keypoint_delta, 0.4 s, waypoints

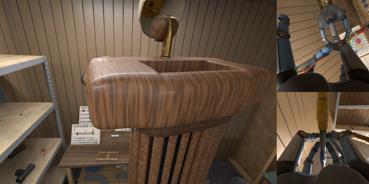R 144 500 1197, -99 0 14, -10 -71 -70, 30, tips 0 -25 178, 25 0 179, 1 25 178, -24 -1 178. L 166 385 1149, 39 56 73, 28 68 -67, 0, tips 0 8 162, 130 0 170, 0 -8 162, -130 0 169. Base. Camera 1127, 2 39 92, 100 -5 0

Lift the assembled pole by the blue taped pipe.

R500499500499490489502512511t501509496i488494494m493490495r510506495 L500500500t500499499i499500501m500502498r501500501 B500500500
